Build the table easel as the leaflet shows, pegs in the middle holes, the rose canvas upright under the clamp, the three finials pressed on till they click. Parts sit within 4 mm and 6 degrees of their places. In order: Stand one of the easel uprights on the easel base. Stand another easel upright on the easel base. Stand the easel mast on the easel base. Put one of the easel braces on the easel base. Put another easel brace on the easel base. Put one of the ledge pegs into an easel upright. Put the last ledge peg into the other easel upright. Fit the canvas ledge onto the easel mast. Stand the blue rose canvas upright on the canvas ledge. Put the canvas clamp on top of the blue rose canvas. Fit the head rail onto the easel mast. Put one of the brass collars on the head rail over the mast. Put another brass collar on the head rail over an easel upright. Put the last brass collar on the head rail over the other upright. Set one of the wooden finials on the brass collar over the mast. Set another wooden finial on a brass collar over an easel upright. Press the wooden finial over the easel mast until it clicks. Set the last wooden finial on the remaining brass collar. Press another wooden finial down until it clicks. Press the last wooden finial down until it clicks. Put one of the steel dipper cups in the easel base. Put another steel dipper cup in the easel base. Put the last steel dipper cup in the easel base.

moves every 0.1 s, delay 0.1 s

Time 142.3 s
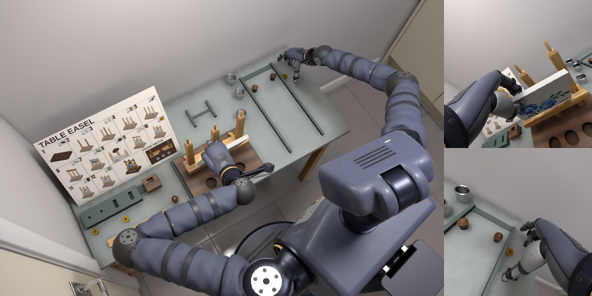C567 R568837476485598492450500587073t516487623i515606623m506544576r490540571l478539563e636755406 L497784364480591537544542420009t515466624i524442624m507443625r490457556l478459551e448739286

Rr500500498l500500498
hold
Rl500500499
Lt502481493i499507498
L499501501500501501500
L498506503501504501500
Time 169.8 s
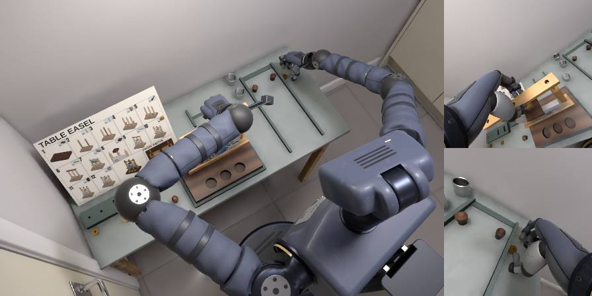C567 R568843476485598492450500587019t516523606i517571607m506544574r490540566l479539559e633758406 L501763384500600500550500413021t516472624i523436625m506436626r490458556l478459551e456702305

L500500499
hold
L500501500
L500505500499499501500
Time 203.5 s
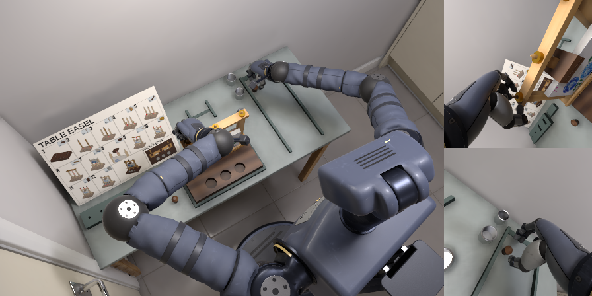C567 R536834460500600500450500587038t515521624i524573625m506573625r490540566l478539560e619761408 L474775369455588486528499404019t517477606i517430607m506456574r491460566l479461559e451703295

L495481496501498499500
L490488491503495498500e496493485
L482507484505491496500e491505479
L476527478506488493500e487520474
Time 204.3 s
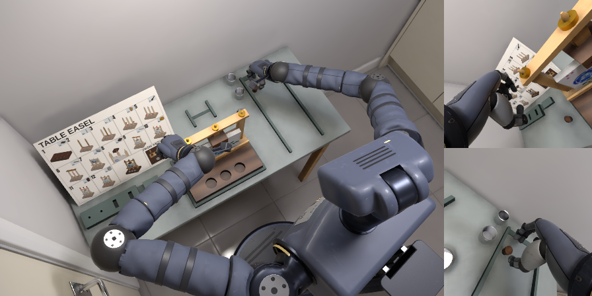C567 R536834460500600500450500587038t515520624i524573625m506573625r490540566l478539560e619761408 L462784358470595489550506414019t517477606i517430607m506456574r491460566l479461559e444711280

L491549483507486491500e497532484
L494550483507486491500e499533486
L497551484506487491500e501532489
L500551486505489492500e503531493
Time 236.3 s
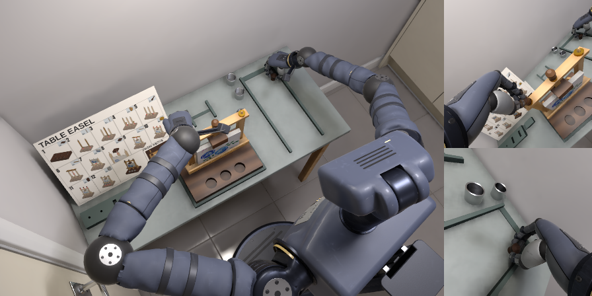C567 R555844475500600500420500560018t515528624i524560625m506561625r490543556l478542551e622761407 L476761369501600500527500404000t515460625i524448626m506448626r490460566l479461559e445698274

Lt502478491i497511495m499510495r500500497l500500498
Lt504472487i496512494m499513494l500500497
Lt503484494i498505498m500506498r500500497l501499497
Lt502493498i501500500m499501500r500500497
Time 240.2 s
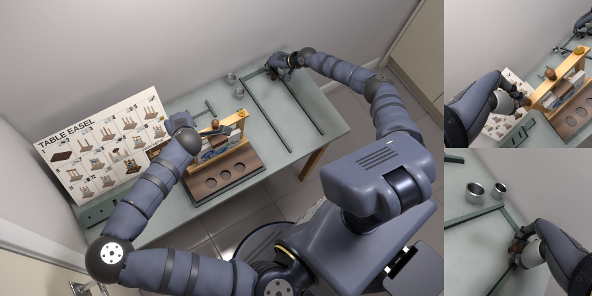C567 R555844474500600500420500560017t514528624i524560625m506562625r490543556l478542551e621761407 L476762370499600502527502404000t514457623i524454624m506452623r490459562l479460556e445698275

Lt505471486i496514493m499511494l501499498
Lt504477490i496512495m500509496r500499498l500499498
Lt503482493i497510496m500506497
L498512499t503489496i500507497m501503499
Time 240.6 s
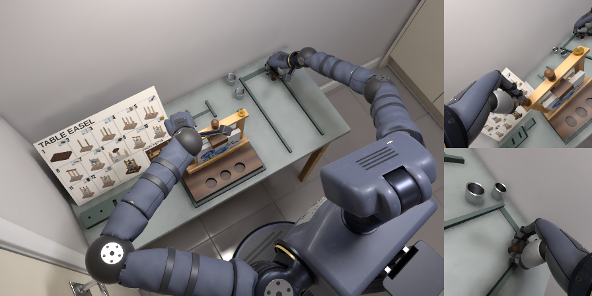C567 R556844474500600500420500560017t514528624i524560625m506562625r490543556l478542551e621761407 L476762370499600502527502404000t513454623i522451625m504452623r490459559l479459553e445698275

L497507498t504486494m502503499l501500501
L497502498t503485493m501504499l501500500
L498499499t502483493i497508496m500506498r500499499
L499497500t502486494i497506497m500505498
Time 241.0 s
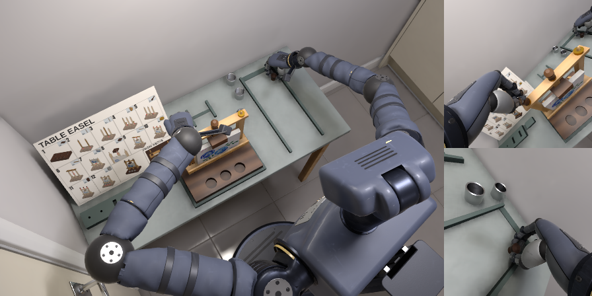C567 R555844475500600500420500560017t514528624i524560625m506562625r490543556l478542551e621761407 L476762369499600500527501404000t515455623i524451625m506451623r490458558l479459553e446698275

Lt501499498i500496500m500496500r500500502l500500502
Lt500514501i501490500m501486501r500501504l500501504
Lt500521501i501483500m500483501r500502507l500501503
Li501485501m500484502
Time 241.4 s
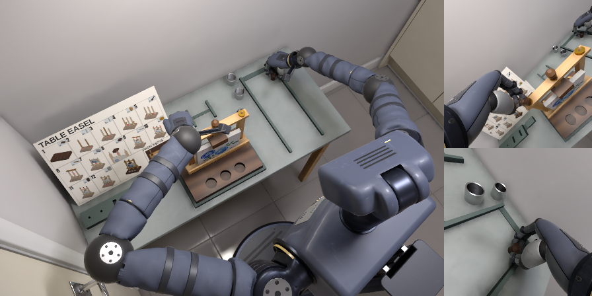C567 R555844475500600500420500560017t514528624i524560625m506562625r490543556l478542551e622761407 L476761369499600500527500404000t515457623i524447625m506446624r490458560l479459555e446698275

Li499489501r500501503l500500502
Li499496500m500497500r500500502
hold
Ll500500501
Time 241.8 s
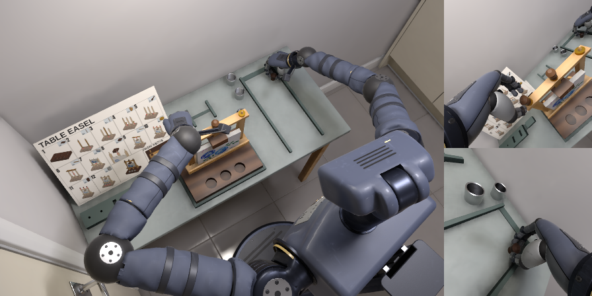C567 R555844475500600500420500560017t514528624i524560625m506562625r490543556l478542551e621761407 L476761369499600500527500404029t515475624i524431626m506431626r490460565l478460557e446697275

hold
L500502500
L500507501l501501501
L500510501
L499511501
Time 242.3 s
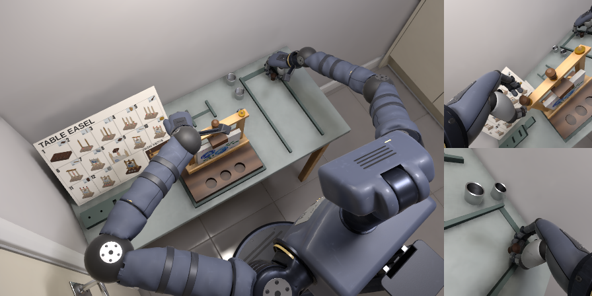C567 R555844475500600500420500560017t514528624i524560625m506562625r490543556l478542551e621761407 L476763369499600500527500404030t515476624i524431625m506431625r490460566l478460559e446698275

L499509501
hold
hold
Lt500498500i500503500m500503500
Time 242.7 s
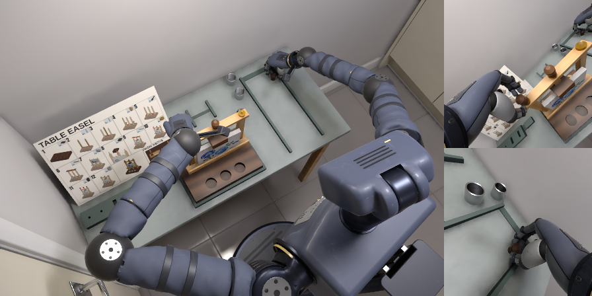C567 R555844475500600500420500560017t514528624i524560625m506562625r490543556l478542551e621761407 L475766370499600500527500404030t515476624i524431625m506431625r490460566l479461559e445700276

Lt500496500i500505500m500505500
Li500505500
Lt500496500i500505500m500505500
Lt500497500i500505500m500505500
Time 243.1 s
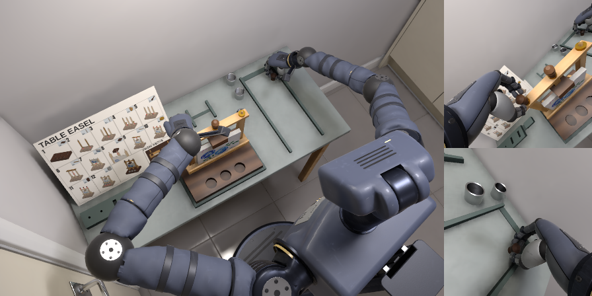C567 R555844475500600500420500560017t514528624i524560625m506562625r490543556l478542551e621761407 L475766370499600500527500404022t515473624i524435625m506435625r490460566l479461559e445700276

Lt500497500i500501500m500505500
Lt500499500i500501500m500501500
Lt500494499i499503499m500501499r500500499
Lt501490497i499506498m500503498r500500497l500500497
Lt501492498i499505498l501500497
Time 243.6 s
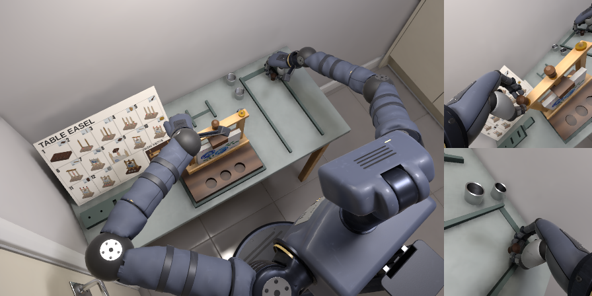C567 R555844475500600500420500560017t514528624i524560625m506562625r490543556l478542551e621761407 L475766370499600500527500404018t515471624i524438626m506438626r490460566l479461559e445700276

Lt501492498i499506498m500505498r500500497
Rt502507498 Lt501492498r500500497l501499498
Lt501491498l500500498
Lr500500497l500500498
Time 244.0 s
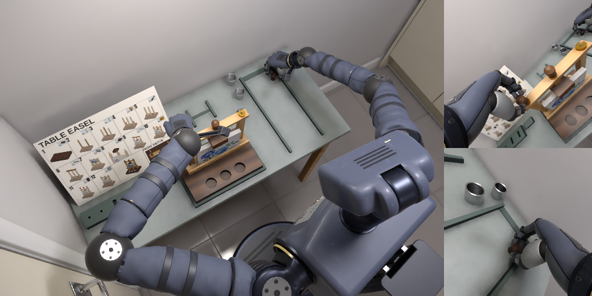C567 R555844475500600500420500560018t515528624i524560625m506562625r490543556l478542551e621761407 L475766370499600500527500404017t515471624i524438625m506439625r490460562l479460556e445700276

Lr500500497l500500498
Lt501490498l500499498
L500498500r500499497l500499498
L500496500l500499498
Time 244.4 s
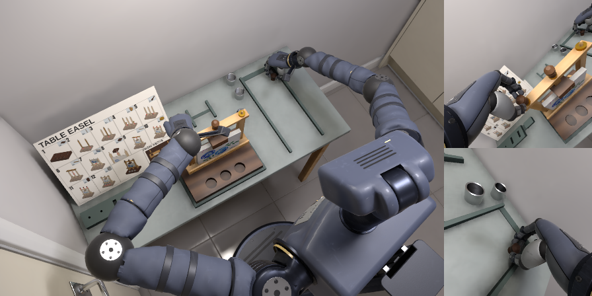C567 R555844475500600500420500560018t515528624i524560625m506562625r490543556l478542551e621761407 L475766370500600500527500404017t515471624i524438625m506439625r490460559l479460553e445700276

hold
Lt501488497i499507499m500505498r499499499l500499499
hold
Li499507498r500499499
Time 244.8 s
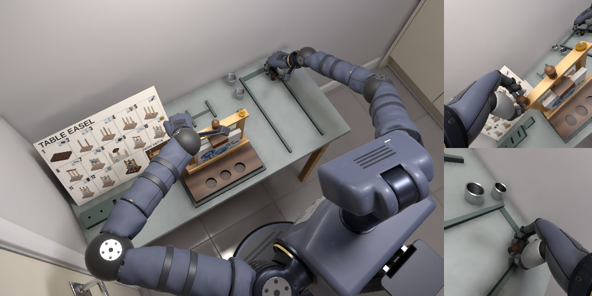C567 R555844475500600500420500560018t515528624i524560625m506562625r490543556l478542551e621761407 L475766370499600500527500404017t515470624i524438626m506439625r490459557l478459551e445700276

R500499499 Lr500499499
R499491498 L501500500
R498481496500499501500 L501502500t501491497i499505498
R495473487500497502500 Lt500496499i500502499m500502499
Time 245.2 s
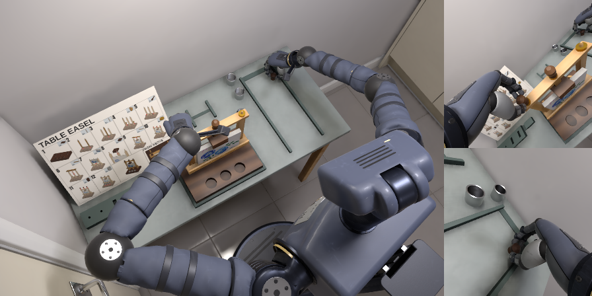C567 R555841474500600500420500560018t515528624i524560625m506562625r490543556l478542551e623760407 L475766370500600500527500404017t515470624i524439626m506439625r490458556l478458551e445700276

R491469477499496503500 L500500499t500501500i500499500m500499500
R488466470499496503500 Lt500502500i500498500m500498500
R486463467499496503500t500509498i499494498 Lt500503500i500497500m500497500
R485462465499497503500t500510498i499493498 Lt500504500i500496500m500496500
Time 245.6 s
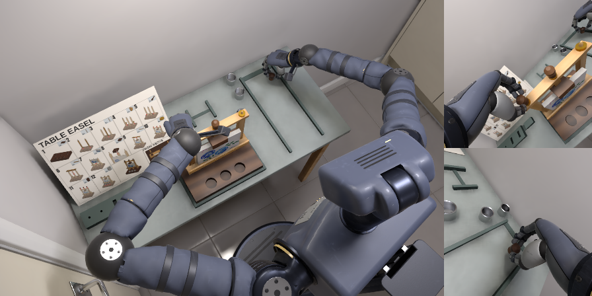C567 R551829465496600500417497556018t515528624i524560625m506562625r490543556l478542551e633754408 L475766370499600500527500404020t515472625i524437626m506437625r490458556l478458551e445700276

R484462466499497502500t500511498 Lt500508500i500490500m500490500r500501502l500501501
R484462466499498502500t501510498m500497499 Lt500506500r500502506l501502505
R483462466 L500499500r500500505l500501504
R483462466499499501500t502510497 L500492500t500501500r500501503l500501503e502493499
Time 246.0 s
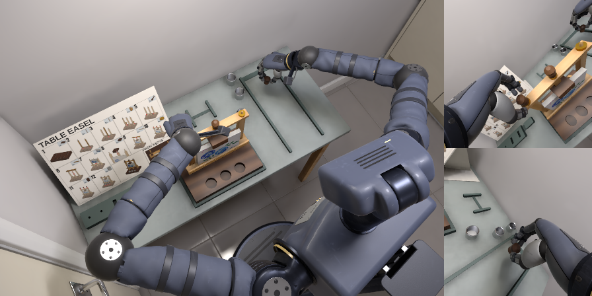C567 R544812450493600499415494552017t514529624i524560625m506562625r490543556l478542551e640748408 L475766370500600500527500404036t515479624i524428626m506429625r490459558l478460553e445700276

R483462466 L500483499i499500500r500500502l500500502e503488497
R484463465 L498478497501500501500r500500502
R484463465500501499500 L495478495501499502500r500500502l501500502
R482463465e487495507 L485493487503497505500r500500502
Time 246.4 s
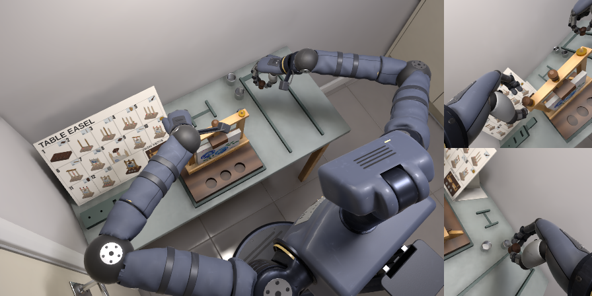C567 R536793433492600499415494552017t514529624i524560625m506562625r490543556l478542551e641745409 L475759369498600501527501404038t515480624i523427626m506427625r490459563l478460557e446697274

R481463465500502499500e482495509 L476513478505496508500r500500502l500500502
R481464464500502498500 L475529474506496509500r500500502l500500502
R481464463500502498500 L478536476507496509500
R481465464500503498500 L483541478508497508500
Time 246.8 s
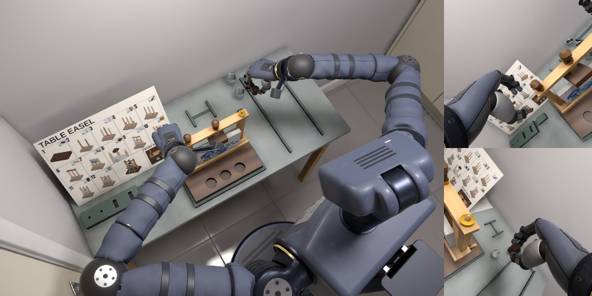C567 R528777417494600500416495555017t514529624i524560625m506562625r490543556l478542551e633743412 L465766360486599508532512406038t515480624i523427626m506427625r490459565l478460559e444700264

R482467464500504497500 L488544479509498506500e496533475
R482470464500504497500 L492544480510499504500
R482475465500504497500 L494544479510500501500
R486485472500504497500t503510498i498493497 L496539476510502497500
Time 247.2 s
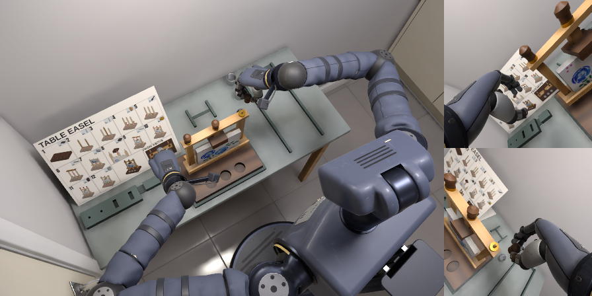C567 R520763402497600500420497560017t514529624i524560625m506562625r490543556l478542551e615742416 L460785352479595521533527410038t515480624i523427626m506427625r490459566l478460559e442715253

R490494480500503498500 L496532475510503495500
R496499489500501499500t503508499i498493498 L496523479508503496500
Rt502507499i499495499m500498500 L496515484505503497500
L498508492
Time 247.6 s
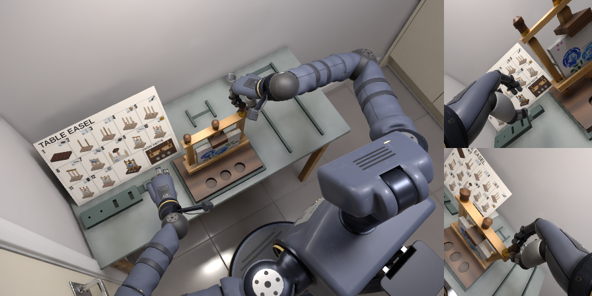C567 R516760394500600501422499562017t515528624i524560625m506561625r490543556l478542551e602741416 L458797343485593533532536412038t515480624i523427626m506427625r490459566l478460559e446727238

Rt501507498
Ri499494498
R499500500
hold
